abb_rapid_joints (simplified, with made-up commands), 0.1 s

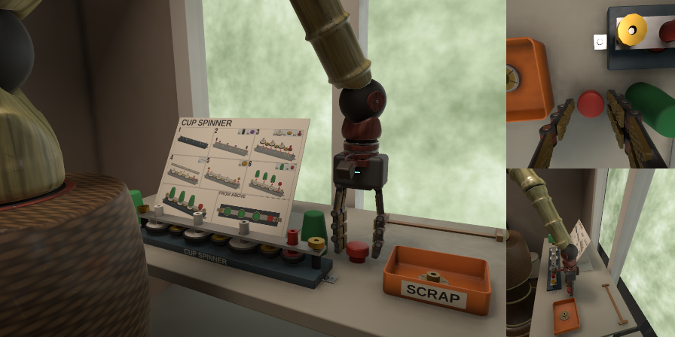R joints 51 29 38 82 1 31 -39, 395 -451 34, 0 1 -100, 22 98 1, 56. Torso joints 253. Camera -302 -488 338, 92 33 -21, 33 -94 -4
MoveAbsJ [51.2,29.0,38.0,82.4,0.6,30.6,-39.2], v10, fine, tool0;
g_MoveTo 55.9;
Set_torso [253.1];

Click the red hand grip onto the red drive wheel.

MoveAbsJ [51.2,29.0,38.2,82.5,0.6,30.2,-39.2], v20, fine, tool0;
